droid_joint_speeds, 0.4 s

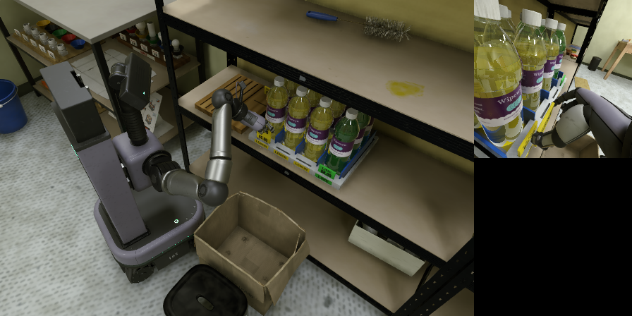R joints 160 66 70 112 83 109 -62, 420 -279 718, 55 17 -82, 26 -97 -3, 39, tips 13 4 104, 13 74 105, 5 37 54, -8 35 49. Torso joints 197. Base. Camera -167 -947 1521, 39 55 -74, 82 -58 0

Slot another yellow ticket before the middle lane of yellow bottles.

[-0.15, 0.22, -0.17, -0.09, -0.25, -0.32, -0.20, 0.70, 0.000, 0.000, 0.000, 0.000, 0.000, 0.000, 0.000, 0.000, 0.000, 0.000, 0.000, 0.000, 0.000, 0.000, 0.000, 0.000]
